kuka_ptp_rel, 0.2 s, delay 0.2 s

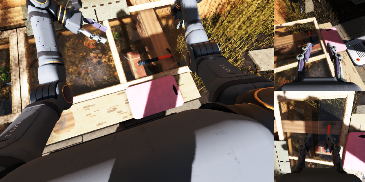R joints 51 19 50 0 -81 -101, 691 -457 760, 30 -28 -91, -95 0 -31, 46. L joints 50 -6 62 51 -108 94, 598 -10 867, -13 -77 -62, -96 27 -13, 51. Torso joints 564. Camera 112 -19 1274, 38 -12 -92, -30 -95 0

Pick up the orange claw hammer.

R: PTP_REL {A1 0.10, A2 -0.08, A3 -0.11, A4 -0.09, A5 0.02, A6 0.03}
L: PTP_REL {A1 0.22, A2 -0.03, A3 -0.21, A4 -0.01, A5 0.02, A6 0.03}
SET_torso({t1 -18.6})
